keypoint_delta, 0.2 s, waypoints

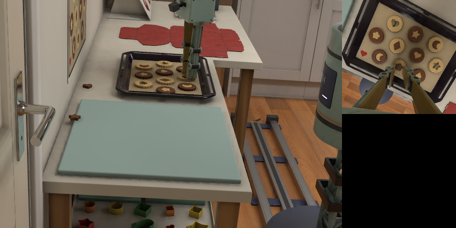R 100 564 1719, 0 100 0, -34 0 94, 29. Camera 1399, 3 39 92, 100 -7 0

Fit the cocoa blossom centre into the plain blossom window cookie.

R500500500504500489496500511
